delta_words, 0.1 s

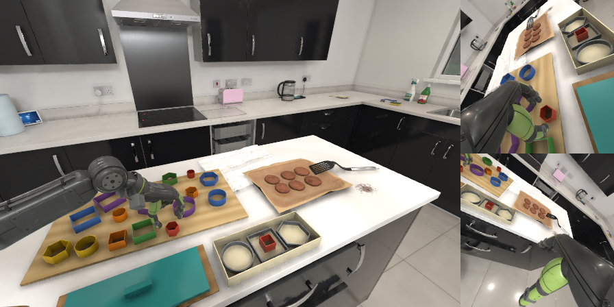R 419 244 155, 0 100 0, -16 0 99, 96, tips 15 -12 123, 21 106 124, 4 106 125, -13 107 122, -28 104 102. L -179 428 415, 0 100 0, -73 0 -69, 44, tips 15 -17 124, 24 -76 125, 7 -77 125, -10 -40 66, -21 -39 60. Base. Camera 1442, 0 46 89, 100 0 0

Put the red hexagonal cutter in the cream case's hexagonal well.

R right 0 tipaway 0t500500500 L left 2 down 6 away 1 tipaway 0 open 1t500500500i500500500m500500500r500500500l500500500 B500500500
